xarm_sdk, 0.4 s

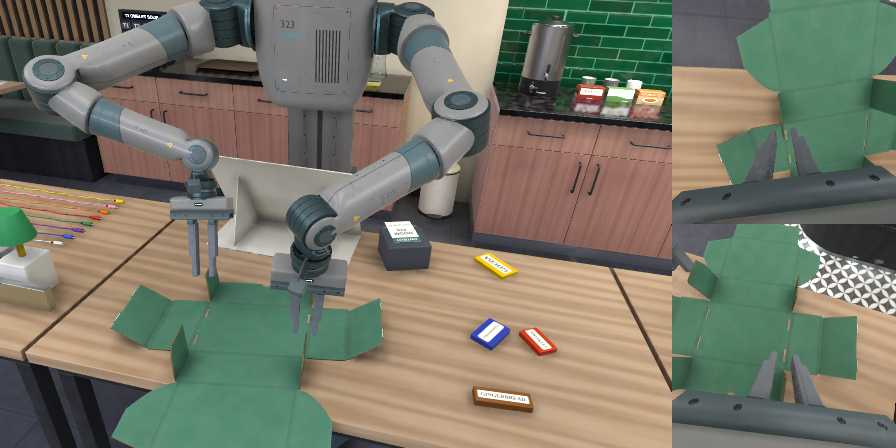R 500 -184 111, 36 7 -93, 7 -100 -5, 26. L 649 71 111, -17 -7 -98, 6 -100 6, 26. Base. Camera 1335 181 724, -87 -7 -48, -11 99 4
right.set_servo_cartesian([499.8, -183.6, 110.7, -177.1, -21.5, 3.0])
right.set_gripper_position(172)
left.set_servo_cartesian([649.5, 71.1, 111.4, 176.2, 9.8, 2.8])
left.set_gripper_position(175)
base.move(0.0, 0.0, 0.0)

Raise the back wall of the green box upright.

right.set_servo_cartesian([452.1, -192.3, 112.8, -177.8, -27.6, 2.7])
left.set_servo_cartesian([649.7, 70.8, 110.4, 176.2, 9.8, 2.8])
base.move(0.1, 0.1, 0.0)
